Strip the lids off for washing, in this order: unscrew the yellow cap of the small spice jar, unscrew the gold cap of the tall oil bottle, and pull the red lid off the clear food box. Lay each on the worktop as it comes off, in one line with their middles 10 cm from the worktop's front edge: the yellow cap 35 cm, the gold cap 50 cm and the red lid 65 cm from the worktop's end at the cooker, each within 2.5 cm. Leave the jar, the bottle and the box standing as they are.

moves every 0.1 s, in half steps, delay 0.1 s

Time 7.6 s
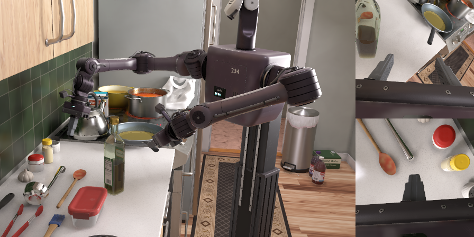C517 R398645639480592467414500552000e466579711 L491625584464551578573464557078e587556512

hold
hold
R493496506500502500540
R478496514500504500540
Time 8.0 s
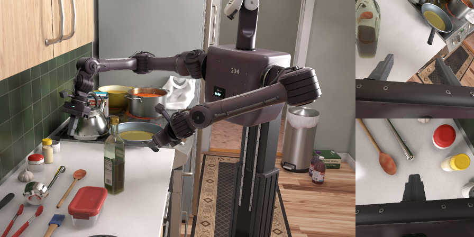C517 R398645639480592467415500552000e466579711 L491625584464551578573464557078e587556512

R455492526500508500540
R437490537502512501540
R428488542503514499540
R433488540503514499540
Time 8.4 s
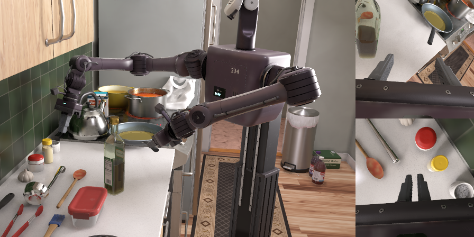C517 R386644645478593470418500558016e464581707 L491625584464551578573464557078e587556512

R452490528500510500540
R472492518499506502529
R491494509
R500496504502502501500
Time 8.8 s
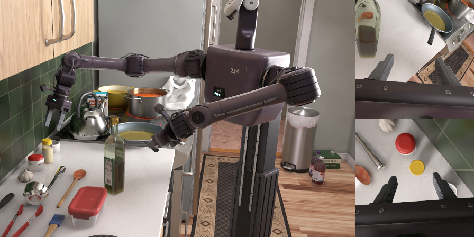C517 R376642651477593471422501563067e460581699 L491625584464551578573464557078e587556512

R504498502
hold
hold
hold
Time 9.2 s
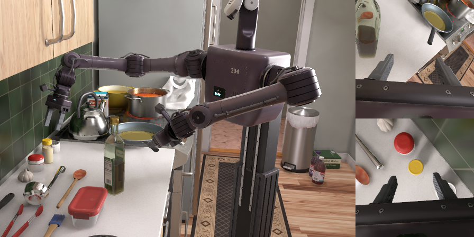C517 R376642651477593472423500563067e460581699 L491625584464551578573464557078e587556512

R503504497
R501514494
R496530489
R493544486
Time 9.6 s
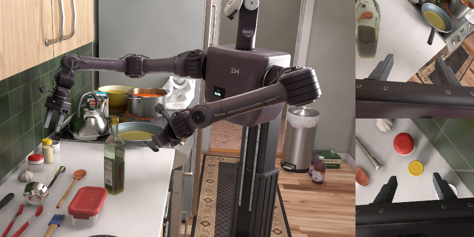C517 R375645650477593471423500563067e460581698 L491625584464551578573464557078e587556512

R490550484
R491546485
R496532489
R498518495
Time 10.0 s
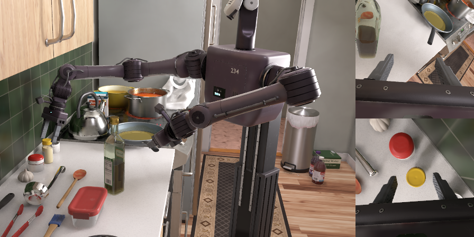C517 R372656647477593472423500563067e458585692 L491625584464551578573464557078e587556512

R501506498
hold
hold
R507498499500500500460
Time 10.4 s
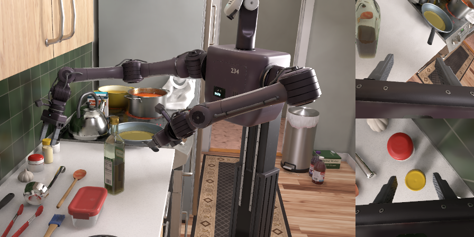C517 R371658646477593472423500563067e458586690 L491625584464551578573464557078e587556512

R504498500500500500460
R504498500500500500460
hold
hold
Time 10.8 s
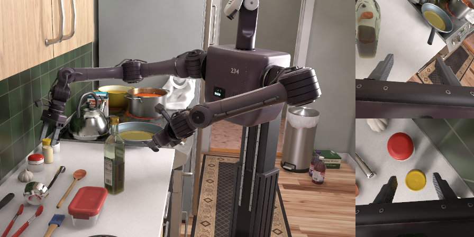C517 R372658646477593472423500563061e457586690 L491625584464551578573464557078e587556512

R506496501499500502460
R506496501499500502460
R504496500500500500500
hold
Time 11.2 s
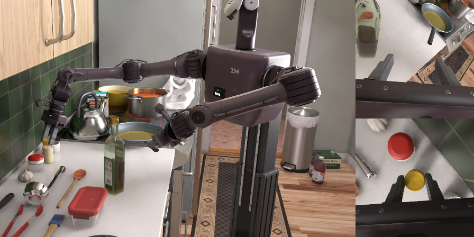C517 R372658646476593471423500563038e458586691 L491625584464551578573464557078e587556512

hold
hold
hold
R504488500
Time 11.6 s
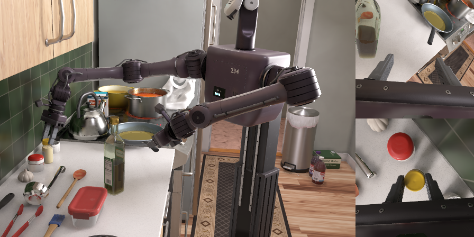C517 R372658646477593472423500563038e458586690 L491625584464551578573464557078e587556512

R506476501
R514462498 L504500500
R528452493500496500500 L507504499499502502500
R554458483500492500500 L513510495500504504500
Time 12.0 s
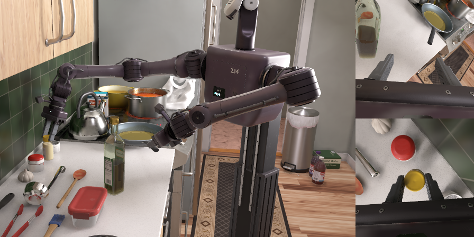C517 R373652646477593472422500563038e458585692 L491625584464551578574464557078e587556512

R579472472500490500500 L517516492499506506500
R597482467500488500500 L520520490499506506500
R603486464498486499500 L520520490499506506500
R603488464498486499500 L520522490499506506500
